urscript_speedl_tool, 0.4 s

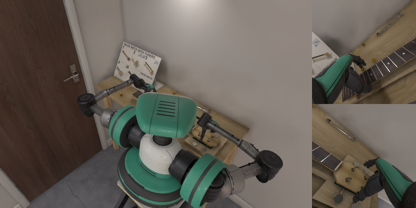R 300 949 836, 0 100 0, 68 -1 74, 96, tips 15 -11 123, 23 105 124, 6 105 125, -10 40 70, -21 39 59. L -46 941 1158, -1 100 0, -69 0 -73, 63, tips 15 -8 125, 24 -86 125, 7 -86 125, -10 -40 66, -21 -40 60. Base. Camera 1890, 0 65 76, 100 0 0

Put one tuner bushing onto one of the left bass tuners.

speedl(in_tool([-0.001, 0.001, -0.054, 0.00, 0.00, 0.00]), a=5) # right
rq_move(0) # right
set_thumb([0.000, 0.000, 0.000]) # right
set_index([0.000, 0.000, 0.000]) # right
set_middle([0.000, 0.000, 0.000]) # right
set_ring([-0.001, 0.001, -0.003]) # right
set_little([0.000, 0.000, 0.000]) # right
speedl(in_tool([0.000, 0.002, -0.054, 0.00, 0.00, 0.00]), a=5) # left
rq_move(88) # left
set_thumb([0.000, 0.000, 0.000]) # left
set_index([0.000, 0.000, 0.000]) # left
set_middle([0.000, 0.000, 0.000]) # left
set_ring([0.000, 0.000, 0.000]) # left
set_little([0.001, 0.003, 0.001]) # left
set_base([0.000, 0.000, 0.000])
